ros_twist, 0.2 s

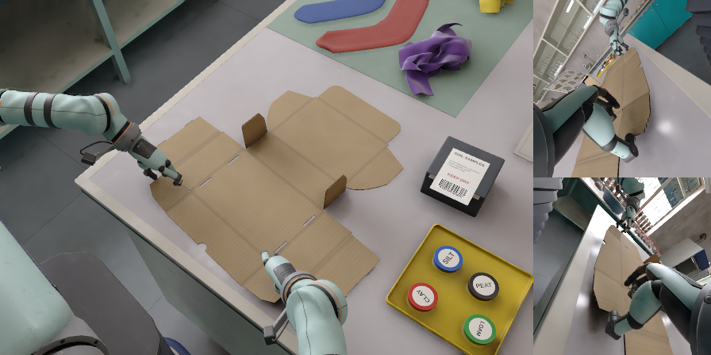R 391 -173 18, 7 19 -98, 33 92 20, 32, tips 11 8 92, 13 68 91, 5 37 63. L 389 155 19, 7 -19 -98, -34 92 -20, 32, tips 10 -8 92, 13 -68 91, 5 -36 62. Base. Camera 140 -480 924, 37 44 -82, 71 -70 -6

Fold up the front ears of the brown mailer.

right_twist: {linear: {x: -0.003, y: 0.029, z: 0.076}, angular: {x: 0.00, y: 0.00, z: 0.00}}
right_gripper: {position: 0.017}
right_thumb: {thumb_x: 0.002, thumb_y: 0.006, thumb_z: -0.001}
right_index: {index_x: 0.000, index_y: 0.000, index_z: 0.000}
right_middle: {middle_x: 0.000, middle_y: 0.000, middle_z: 0.000}
left_twist: {linear: {x: 0.000, y: -0.030, z: 0.079}, angular: {x: 0.00, y: 0.00, z: 0.00}}
left_gripper: {position: 0.016}
left_thumb: {thumb_x: 0.003, thumb_y: -0.009, thumb_z: -0.007}
left_index: {index_x: 0.000, index_y: 0.000, index_z: 0.000}
left_middle: {middle_x: 0.000, middle_y: 0.000, middle_z: 0.000}
cmd_vel: {linear: {x: 0.000, y: 0.000}, angular: {z: 0.00}}
